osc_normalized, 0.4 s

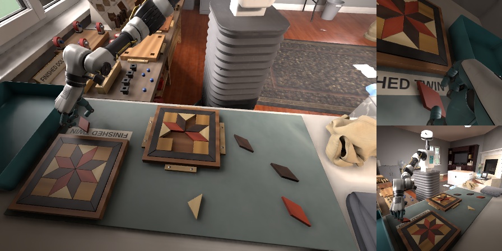R 457 -711 36, 0 0 -100, 79 -62 0, 22, tips 16 21 106, 17 73 108, 6 44 74, -10 40 66, -22 39 59. Base. Camera 916 -361 538, -63 6 -77, 8 100 1

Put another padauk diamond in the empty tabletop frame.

[-0.002, 0.000, -0.113, 0.019, -0.007, 0.000, 0.53, 0.000, 0.000, 0.000, 0.000, 0.000, 0.000, 0.000, 0.000, 0.000, 0.000, 0.000, 0.000, 0.000, 0.000, 0.000, 0.000, 0.000, 0.000]
